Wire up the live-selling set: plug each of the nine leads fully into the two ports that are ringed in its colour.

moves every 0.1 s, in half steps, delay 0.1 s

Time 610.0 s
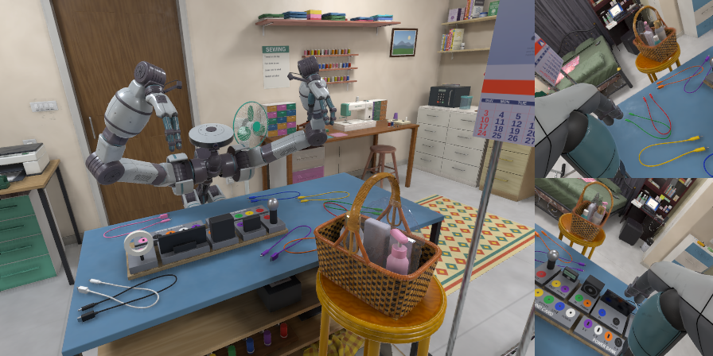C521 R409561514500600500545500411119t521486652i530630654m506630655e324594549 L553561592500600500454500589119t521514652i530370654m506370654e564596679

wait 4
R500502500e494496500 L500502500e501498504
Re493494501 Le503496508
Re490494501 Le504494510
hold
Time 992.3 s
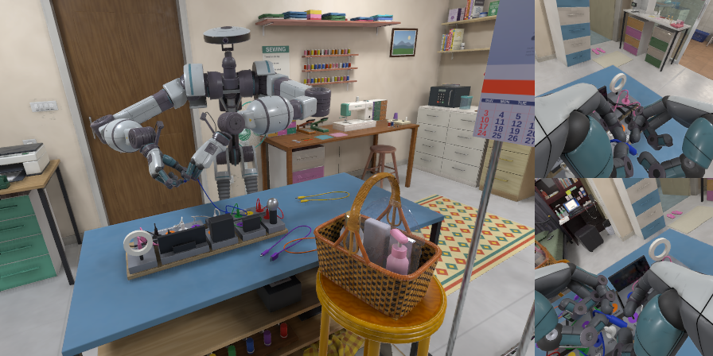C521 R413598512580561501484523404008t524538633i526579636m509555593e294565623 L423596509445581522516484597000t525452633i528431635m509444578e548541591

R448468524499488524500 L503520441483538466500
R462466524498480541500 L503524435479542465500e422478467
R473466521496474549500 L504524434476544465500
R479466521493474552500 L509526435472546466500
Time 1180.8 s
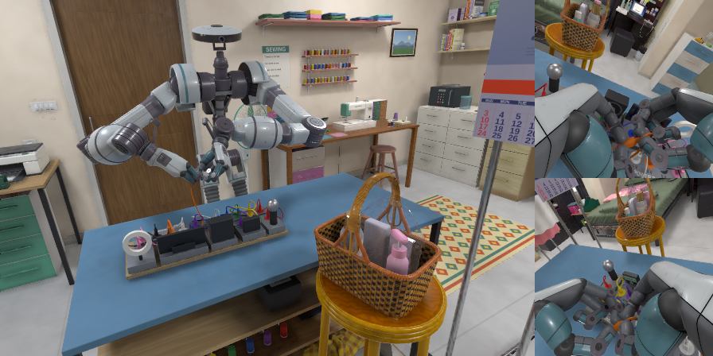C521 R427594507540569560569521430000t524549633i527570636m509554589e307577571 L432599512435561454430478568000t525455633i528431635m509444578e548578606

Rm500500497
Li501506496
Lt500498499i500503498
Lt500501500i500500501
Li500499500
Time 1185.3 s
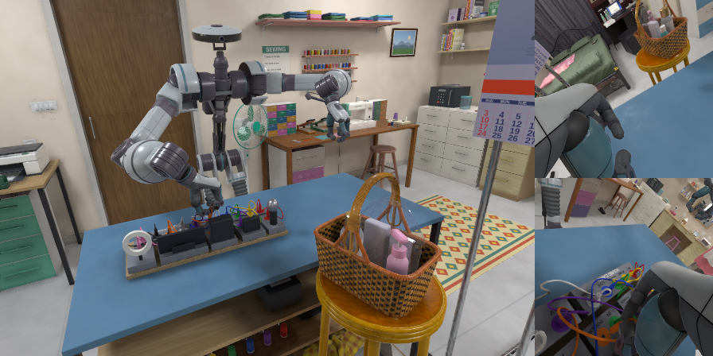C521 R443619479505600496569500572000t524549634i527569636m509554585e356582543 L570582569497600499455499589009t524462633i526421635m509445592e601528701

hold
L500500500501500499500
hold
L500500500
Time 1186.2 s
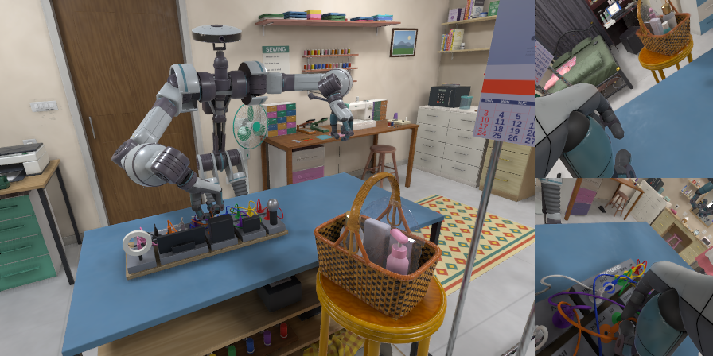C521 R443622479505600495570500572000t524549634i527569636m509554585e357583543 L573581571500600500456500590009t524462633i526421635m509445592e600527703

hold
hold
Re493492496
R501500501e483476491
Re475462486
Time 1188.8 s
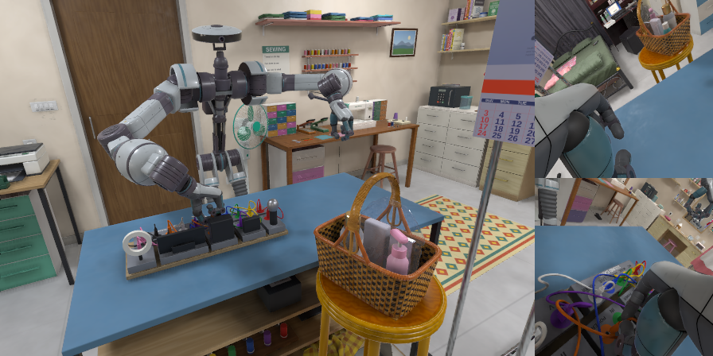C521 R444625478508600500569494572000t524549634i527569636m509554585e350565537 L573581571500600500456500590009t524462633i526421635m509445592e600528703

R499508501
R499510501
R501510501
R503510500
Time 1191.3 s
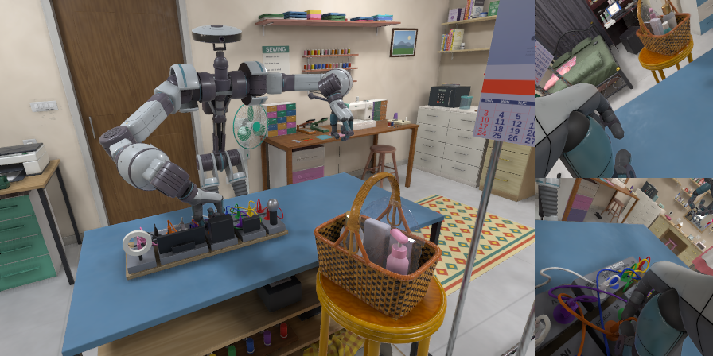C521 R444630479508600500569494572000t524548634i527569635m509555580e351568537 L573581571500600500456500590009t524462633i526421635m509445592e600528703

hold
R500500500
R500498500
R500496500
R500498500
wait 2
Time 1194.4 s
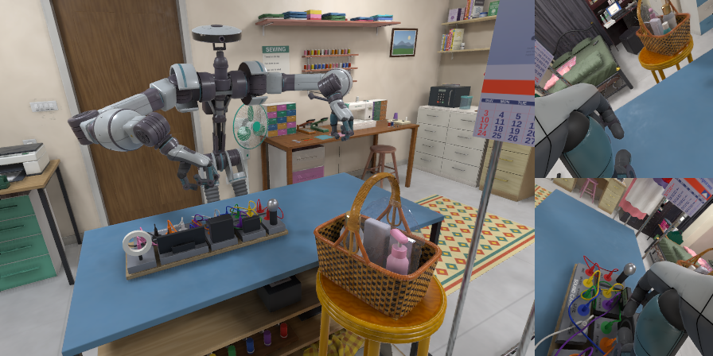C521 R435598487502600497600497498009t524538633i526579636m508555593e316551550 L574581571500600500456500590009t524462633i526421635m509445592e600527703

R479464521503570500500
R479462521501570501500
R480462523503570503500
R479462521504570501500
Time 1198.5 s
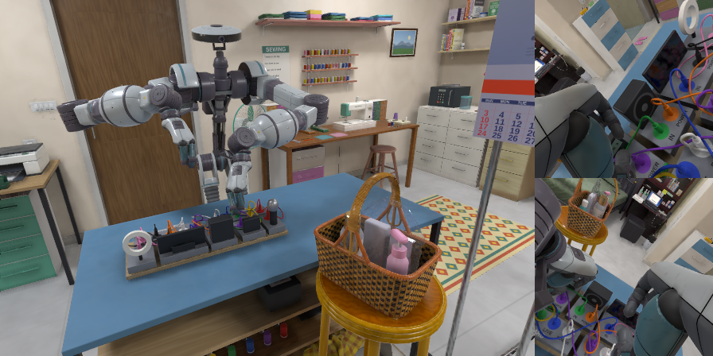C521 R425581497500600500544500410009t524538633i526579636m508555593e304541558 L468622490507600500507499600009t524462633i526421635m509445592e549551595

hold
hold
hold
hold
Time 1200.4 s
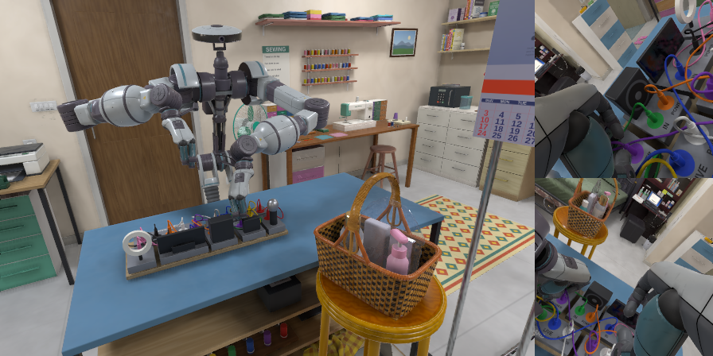C521 R426580497500600500544500410009t524538633i526579636m508555593e304541558 L469629492507600500506500600009t524462633i526421635m509445592e550555597

L500502500m500500501
hold
Lm499501501
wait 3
L499500501
hold
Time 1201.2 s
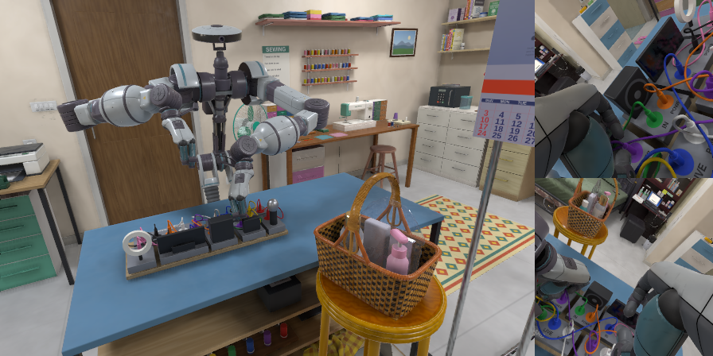C521 R425580497500600500544500410009t524538633i526579636m508555593e304541558 L469629492507600500506500600009t524462633i526421635m508446593e550556597

hold
Lm500499500
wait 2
Lt500497500i501504500
Lt500495500i501505500
Li501505500
Lt500497500i500505500
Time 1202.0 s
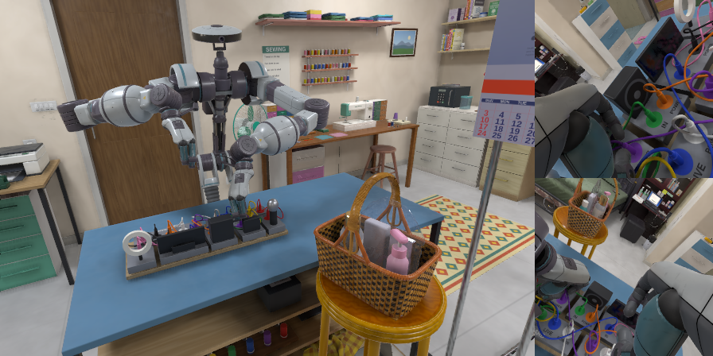C521 R425580497500600500544500410009t524538633i526579636m508555593e304541558 L469629492507600500506500600005t524460633i527424636m508445593e550556597

Lt500498500i500505500
Lt500497500i500505500
Lt500497500i501505500
Lt500496500i500500499
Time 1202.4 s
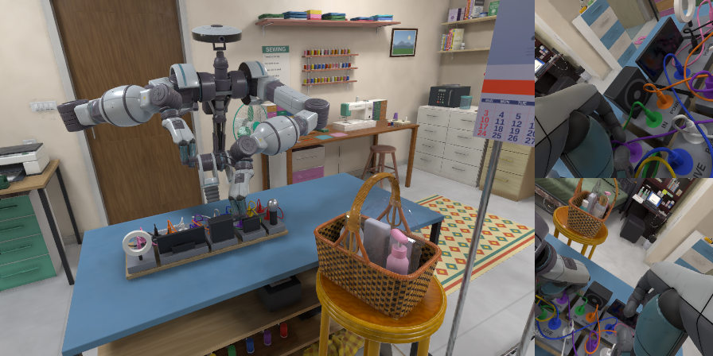C521 R425580497500600500544500410009t524538633i526579636m508555593e304541558 L469629492507600500506500600000t524456634i527430636m508445593e550556597

Lt500496500
Lt500496500
Lt500495499
hold
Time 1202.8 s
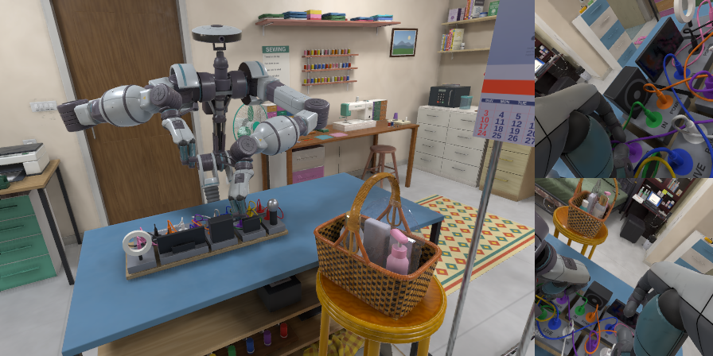C521 R425580497500600500544500410009t524538633i526579636m508555593e304541558 L469629492507600500506500600000t524453634i527429635m508445593e550556597

Lt500495499
Lt500499499i500502500m500500499
Lt501497498i501504499m500501497
Lm501501496
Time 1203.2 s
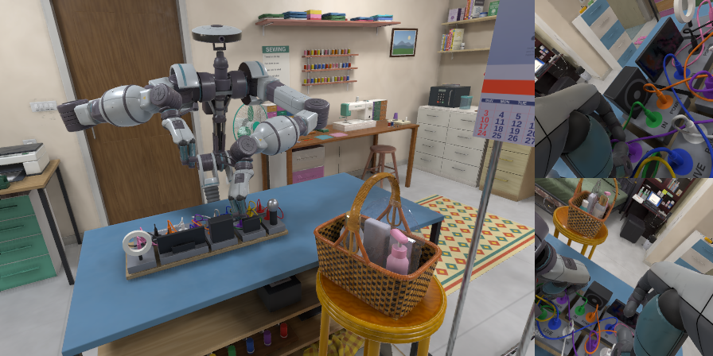C521 R425580497500600500544500410009t524538633i526579636m508555593e304541558 L469629492507600500507500600000t524450634i527428635m508445593e550556597

Lm501500496
Li500504498m500500496
Lt500496498m500500496
Lt501495497i501505498m500500496
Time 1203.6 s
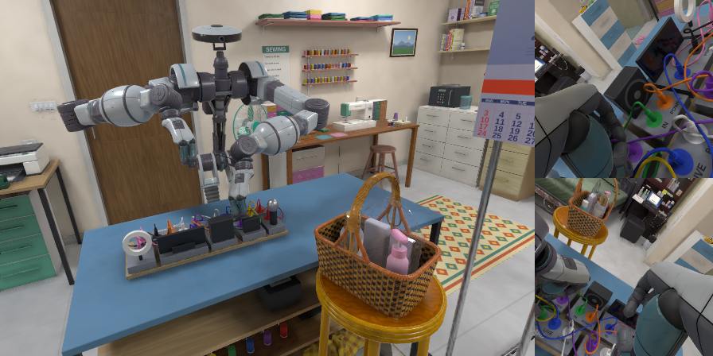C521 R425580497500600500544500410009t524538633i526579636m508555593e304541558 L469629492507600500506500600000t524451634i527430635m509445588e550556597

Lm500500496
Lt501494497i501506497m500500496
Lm500500496
hold
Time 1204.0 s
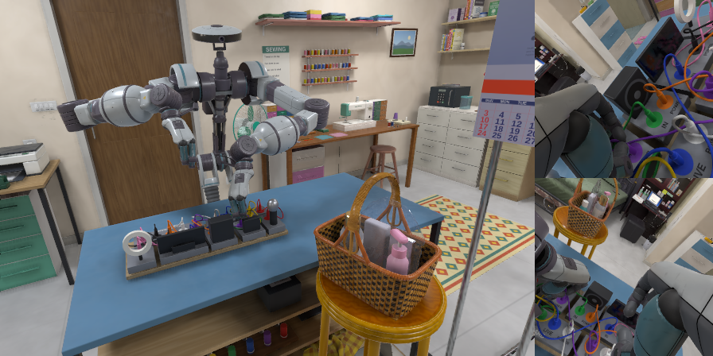C521 R425580497500600500544500410009t524538633i526579636m508555593e304541558 L469629492507600500506500600000t524451633i527430635m509446583e550556597

Lm500499497
hold
hold
L500508500
L500514500
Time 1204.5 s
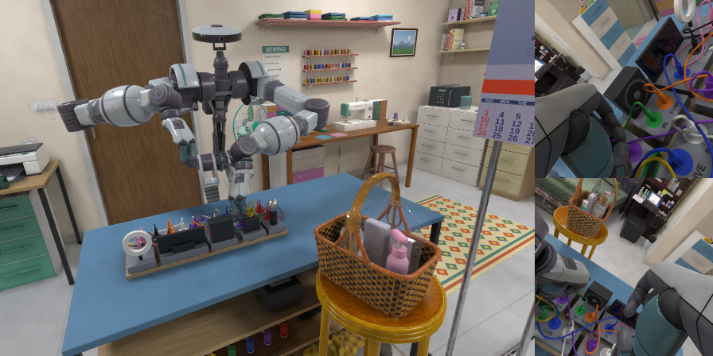C521 R425580497500600500544500410009t524538633i526579636m508555593e304541558 L469629492507600500506500600000t524451633i527430635m509445579e550556597

L500520500
L500524500e496506499
L500526500
L500526500
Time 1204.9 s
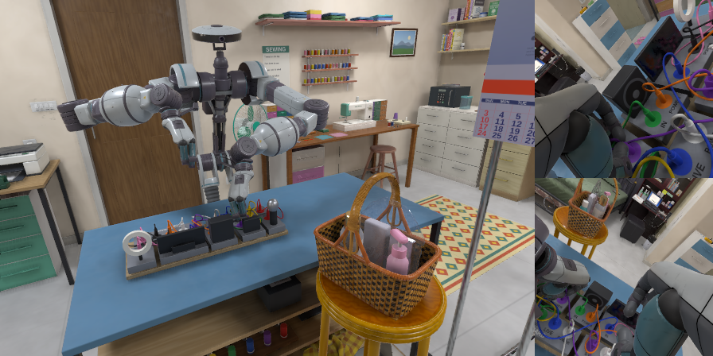C521 R425580498500600500544500410009t524538633i526579636m508555593e304541558 L469630492507600499507501600000t524451633i527429635m509445579e549556597

R500502497 L501532501
L500534500
L500534500
hold
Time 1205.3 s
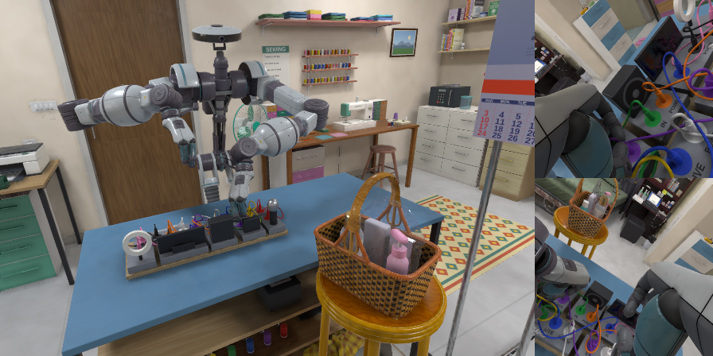C521 R425580498500600500544500410009t524538633i526579636m508555593e304541558 L469631492506600498506501600000t524451632i527429634m509445579e549557597

L500524500
L500516500
L500508500
L500500500
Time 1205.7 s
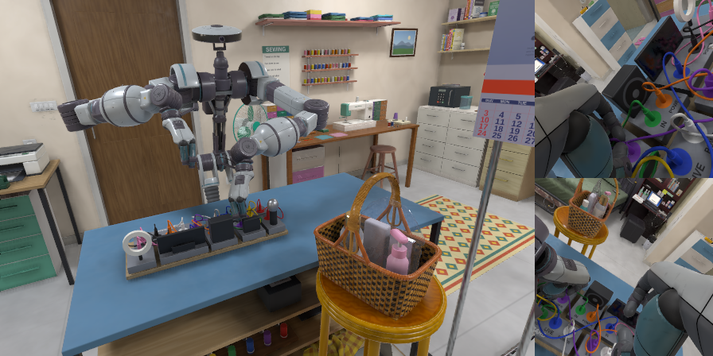C521 R425581498500600500544500410009t524538633i526579636m508555593e304541558 L469630492506600499506501600000t524452632i527429634m509445579e549557597

L500500500
hold
hold
hold
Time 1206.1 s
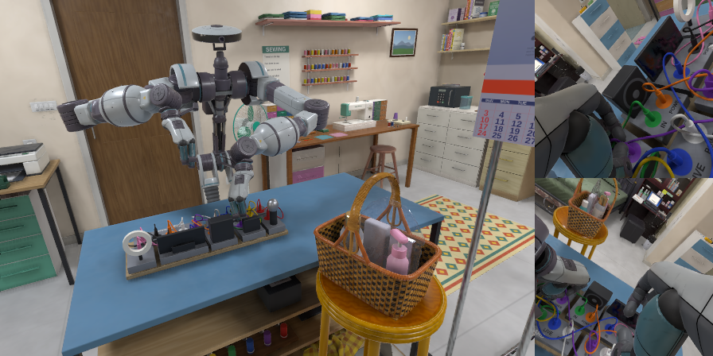C521 R425580497500600500544500410009t524538633i526579636m508555593e304541558 L469630492507600499507500600000t524451633i527430635m509445579e550556597

Lt501495498i501504498
Lt501497498i501503498m500500501
Lt501503499i500498499m500501506
Lt500509500i499493500m500499509
Lt500511501i498492501m500501512
Lt500509501i499493501
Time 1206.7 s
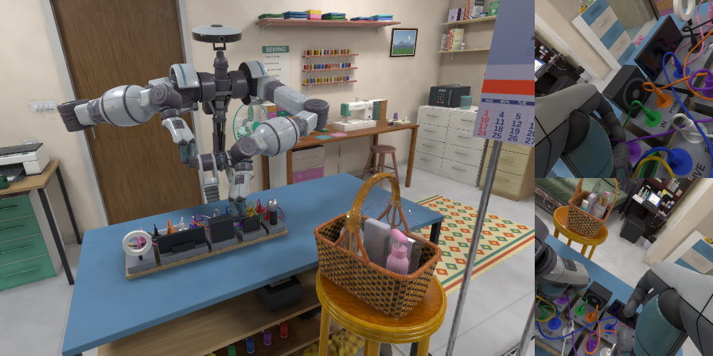C521 R425580497500600500544500410009t524538633i526579636m508555593e304541558 L469630492507600500506500600000t524454632i527427634m509445584e549556597

hold
Li500499500m499499504
L500502500
hold
hold
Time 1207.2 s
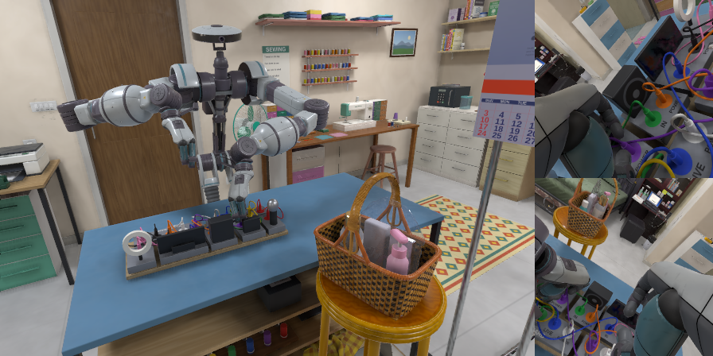C521 R425580497500600500544500410009t524538633i526579636m508555593e304541558 L469630492507600499506500600010t524463633i526420635m508446594e549556597

L500494500
L500476500e504480496
L507450504m501500500e514466500
L518426513m501500499e527456507
L541420530500498500500e548456526
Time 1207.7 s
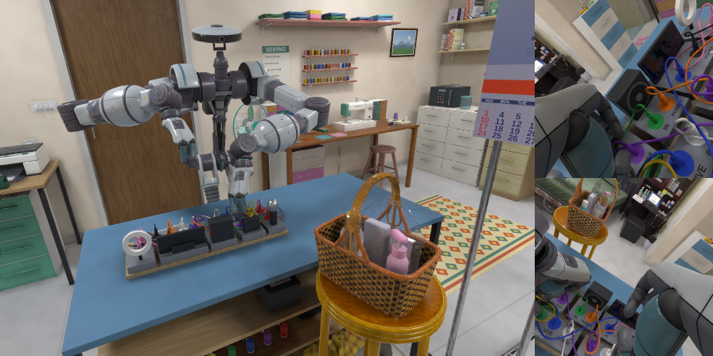C521 R425580497500600500544500410009t524538633i526579636m508555593e304541558 L469625492507600499506500600010t524463633i526420635m508445594e551553597

L571434551501494501500t500499500m500500499e571462548
L592450567501490501500e585472568
L603460572501486501500e585476579
L603466575501484501500e582478585
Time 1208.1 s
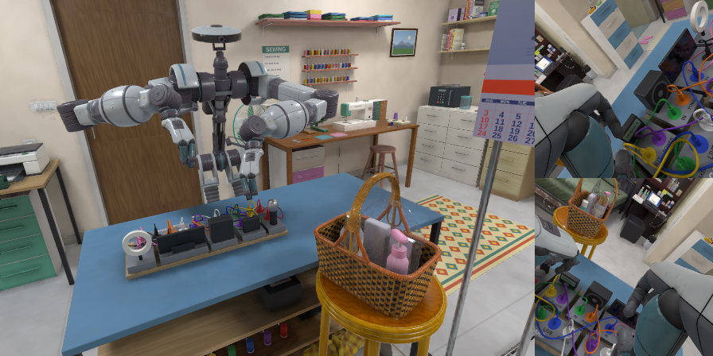C521 R425581497500600500544500410009t524538633i526579636m508555593e304541558 L482611501507600499503501600009t524463633i526421635m509445593e564545606

L603468575503484503500e578478589
L602470577503484503500e573480593
L604466574501484501500e569478598
L604466574501484501500e563476601
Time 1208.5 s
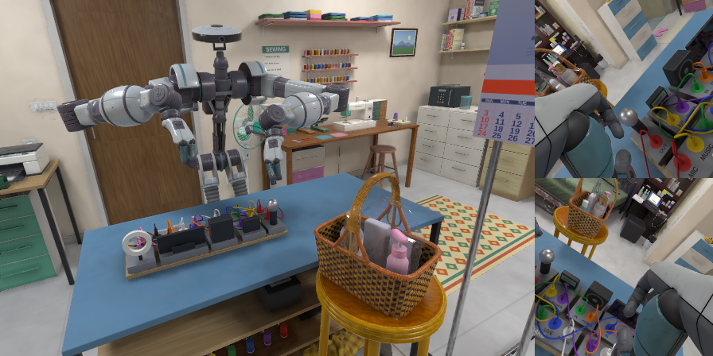C521 R425581497500600500544500410009t524538633i526579636m508555593e304541558 L502604517505600500492501600009t524462633i526421635m509445593e580541624

L604470577503486503500e558478603
L604468577501486501500e554476608
L604468574501484501500e546476609
L604468574501484501500e539478610
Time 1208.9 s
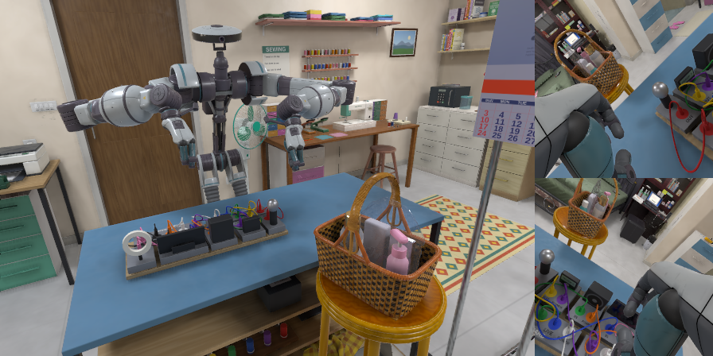C521 R426580497500600500544500410009t524538633i526579636m508555593e304541558 L523597532503600500482501598009t524462633i526421635m509445593e592537645

L604466574501484501500e534476613
L602468577501484501500e527478612
L603466575501484501500e521478615
L603468575501484501500e515480615
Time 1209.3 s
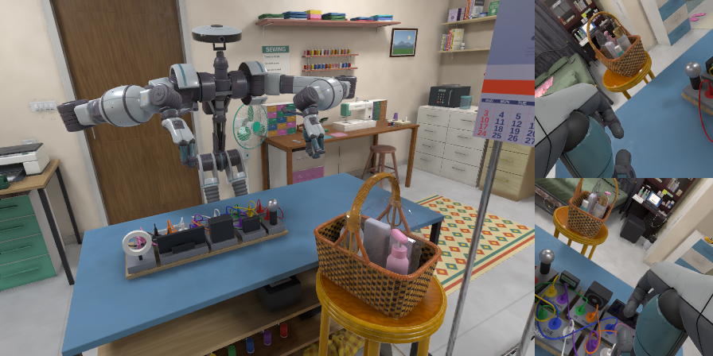C521 R425580497500600500544500410009t524538633i526579636m508555593e304541558 L543591547502600500471501596009t524462633i526421635m509445593e599532669

L603468575501484501500e510480615
L595472569501486501500e505482605
L585472560500488503500
L565480545501490501500
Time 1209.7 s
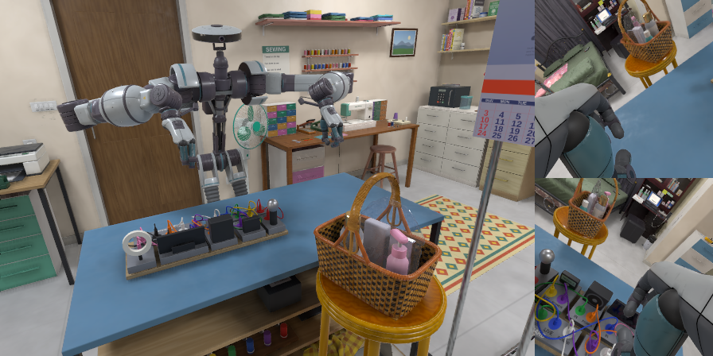C521 R426580497500600500544500410009t524538633i526579636m508555593e304541558 L563584563501600500461500592009t524462633i526421635m509445593e601528692

L545484531500492500500
L525492517
L510498507
hold
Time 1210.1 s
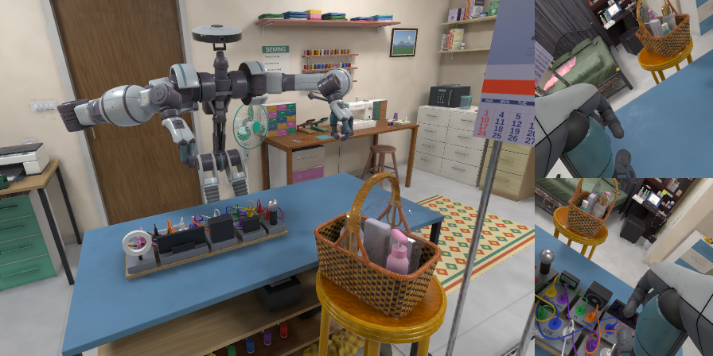C521 R425580497500600500544500410009t524538633i526579636m508555593e304541558 L574581570500600500456500590009t524462633i526421635m509445593e601527703

hold
hold
hold
hold
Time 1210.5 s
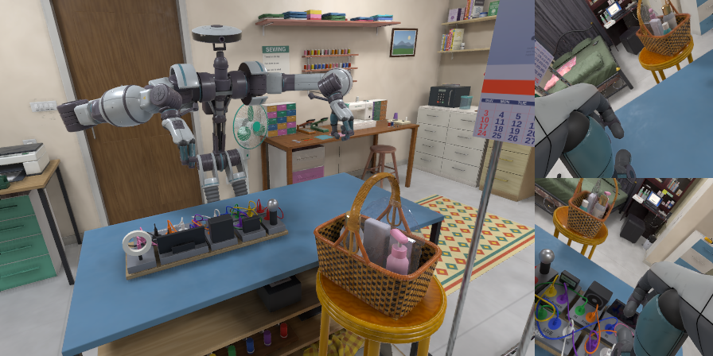C521 R425580497500600500544500410009t524538633i526579636m508555593e304541558 L574581570500600500456500590009t524462633i526421635m509445593e601527703

hold
hold
hold
hold
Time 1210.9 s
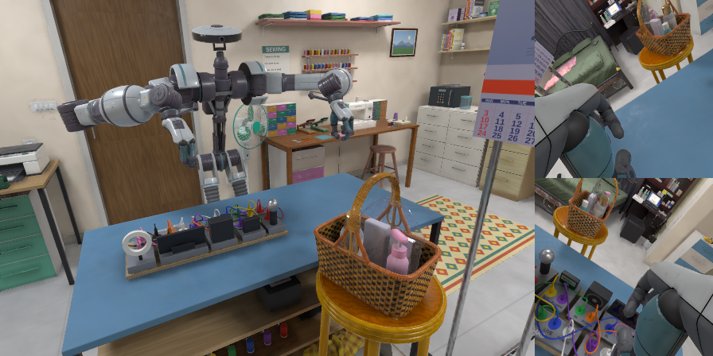C521 R425580497500600500544500410009t524538633i526579636m508555593e304541558 L574581570500600500456500590009t524462633i526421635m509445593e601527703

hold
